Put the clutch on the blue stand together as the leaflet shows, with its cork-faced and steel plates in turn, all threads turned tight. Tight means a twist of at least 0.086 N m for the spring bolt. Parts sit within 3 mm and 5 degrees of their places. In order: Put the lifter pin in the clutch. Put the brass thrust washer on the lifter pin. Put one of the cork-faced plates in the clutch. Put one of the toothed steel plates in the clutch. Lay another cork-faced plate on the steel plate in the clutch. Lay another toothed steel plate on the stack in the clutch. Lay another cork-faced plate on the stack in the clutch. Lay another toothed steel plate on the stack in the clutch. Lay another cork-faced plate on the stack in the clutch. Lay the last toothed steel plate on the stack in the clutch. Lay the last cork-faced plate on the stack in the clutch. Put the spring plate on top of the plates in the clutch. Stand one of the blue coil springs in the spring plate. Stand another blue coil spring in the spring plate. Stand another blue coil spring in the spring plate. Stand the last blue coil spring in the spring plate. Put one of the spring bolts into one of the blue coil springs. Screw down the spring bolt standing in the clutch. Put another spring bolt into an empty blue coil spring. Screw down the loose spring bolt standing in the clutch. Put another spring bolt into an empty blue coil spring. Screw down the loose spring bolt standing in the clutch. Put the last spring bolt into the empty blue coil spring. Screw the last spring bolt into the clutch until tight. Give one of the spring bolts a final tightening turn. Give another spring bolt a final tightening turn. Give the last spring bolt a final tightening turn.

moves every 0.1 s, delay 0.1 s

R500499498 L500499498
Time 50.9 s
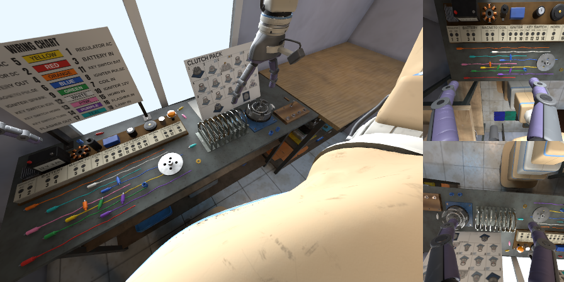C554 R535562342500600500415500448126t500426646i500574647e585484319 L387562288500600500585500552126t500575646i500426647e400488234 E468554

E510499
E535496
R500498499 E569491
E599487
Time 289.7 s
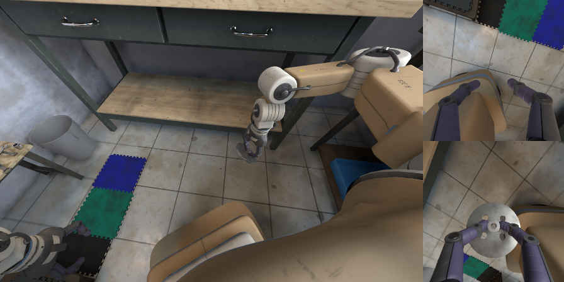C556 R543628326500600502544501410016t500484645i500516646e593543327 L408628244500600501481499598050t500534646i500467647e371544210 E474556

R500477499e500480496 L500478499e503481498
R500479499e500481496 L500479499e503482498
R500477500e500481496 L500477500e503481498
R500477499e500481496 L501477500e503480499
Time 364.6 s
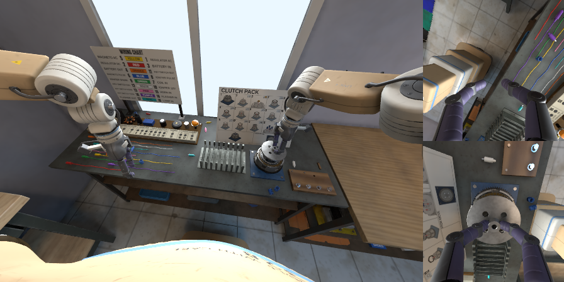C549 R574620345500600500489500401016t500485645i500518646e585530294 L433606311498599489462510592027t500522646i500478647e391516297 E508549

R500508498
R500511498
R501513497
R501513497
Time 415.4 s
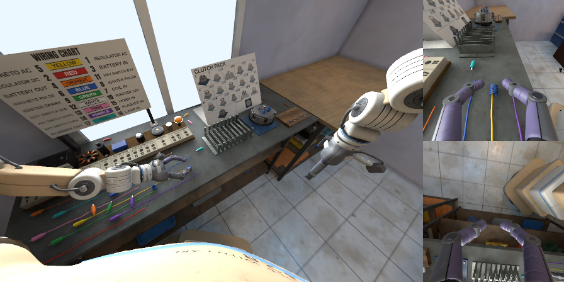C549 R585599305500600499420500440024t500479646i500520647e623519272 L477625327573547549555500417032t500524646i500476646e378562281 E508549

L501506499500501500500
L501512499
L501513500
L500511499
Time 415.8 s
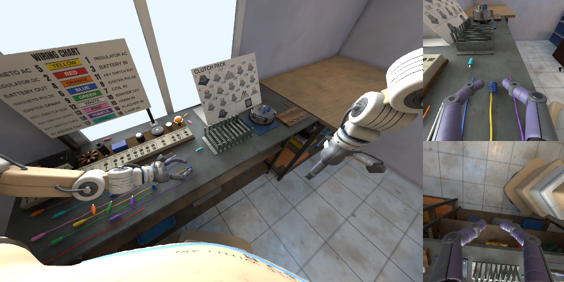C549 R585599305500600499420500440024t500479646i500520647e623519272 L477629327574547548555500416032t500524646i500476646e380565281 E508549

L500511499
L500510499t500495500i500504500
L500505499
L500501499t500495500i500504500
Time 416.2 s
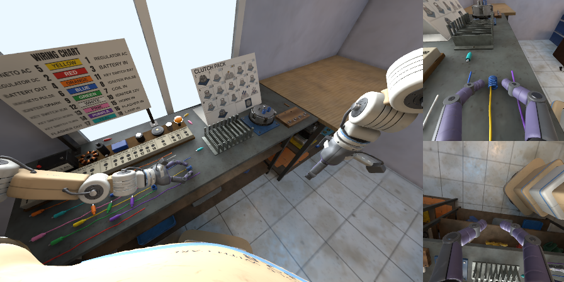C549 R585599305500600499420500440024t500479646i500520647e623519272 L477634327574547548555500416026t500521646i500478646e381567281 E508549

Lt500495500i500504500
Lt500495500i500504500
Lt500495500i500504500
Lt500495500i500504500
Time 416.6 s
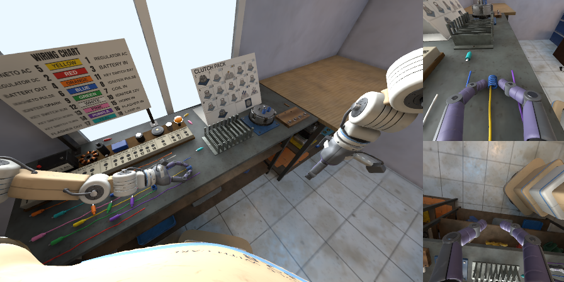C549 R585599305500600499420500440024t500479646i500520647e623519272 L477634327574547548555500416016t500516646i500482646e381567281 E508549

Lt500495500i500504500
Lt500499500i500501500
Lt500496498i500505498
Lt500493497i500510496
Lt500493497i500509497
L501499499t500496498i500505498
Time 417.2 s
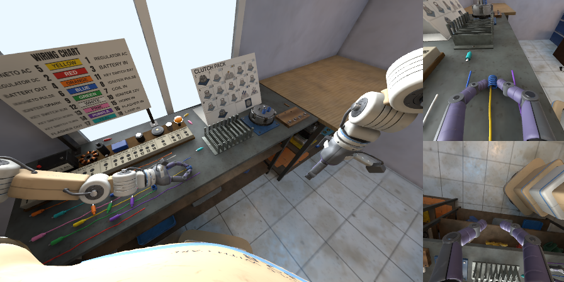C549 R584599305500600499420500440024t500479646i500520647e623519272 L477634327574547548555500416012t500513646i500484646e381567281 E508549

L505498502
L509497505
L509493506t500497499
L507489504
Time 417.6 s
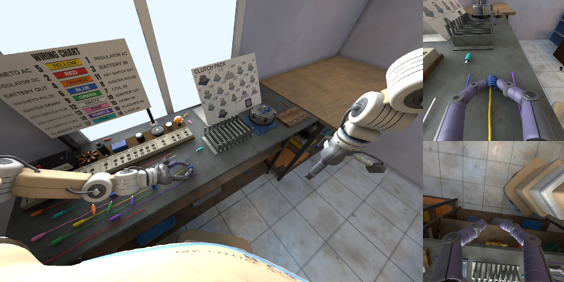C549 R585599305500600499420500440024t500479646i500520647e623519272 L479633328574547548555500416013t500513646i500484646e383567283 E508549

L503482501
L499476499501502501500
L496477498503508504500
L493481498505514507500t500496498i500506498e492474505
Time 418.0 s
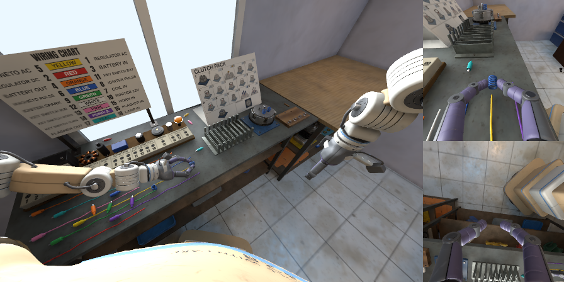C549 R584599305500600499420500440024t500479646i500520647e623519272 L480626329574548547552502415013t500514646i500484646e380562283 E508549

L491483499507519510500
L489483499508523512500t500495498i500507498
L488485498508524513500t500494498i500508497
L487484497508524513500i500510497
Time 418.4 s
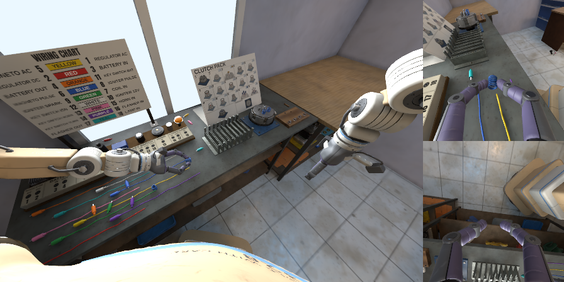C549 R585600305500600499420500440024t500479646i500520647e623519272 L476619328578555531525517405012t500513646i500484646e377551285 E508549

L487484497508524513500t500493497i500511496
L487485498508525513500t500492497i500512496
L488487498508525514500
L490488498509525514500
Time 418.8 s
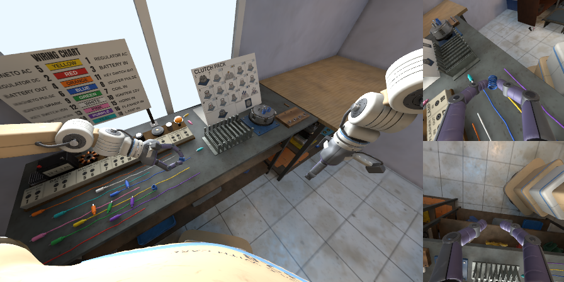C549 R585599305500600499420500440024t500479646i500520647e623519272 L470614327574567511486531406012t500513646i500485646e378542288 E508549

L491489498509526514500e516478519
L492490498509526514500e519476521
L492490498509526515500
L492491497509526515500
